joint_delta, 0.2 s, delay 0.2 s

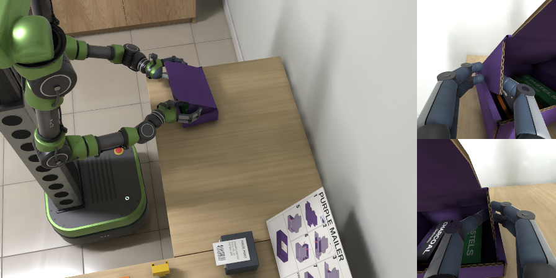R joints -15 -20 90 114 -30 -25, 510 -86 880, 99 4 -14, 4 -100 -1, 0, tips 0 0 141, 12 14 147, -12 16 145. L joints 4 -16 78 107 -62 -33, 501 117 868, 97 -23 2, -23 -97 0, 8, tips 0 12 144, 12 -14 146, -12 -11 145. Torso joints 688. Base. Camera 285 -1038 2434, 13 46 -88, 97 -24 2

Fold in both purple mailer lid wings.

R502500501495500505500t500513492i500493498m500492497 L503500499499498499499t500503501i500506500m500502502 B500500500
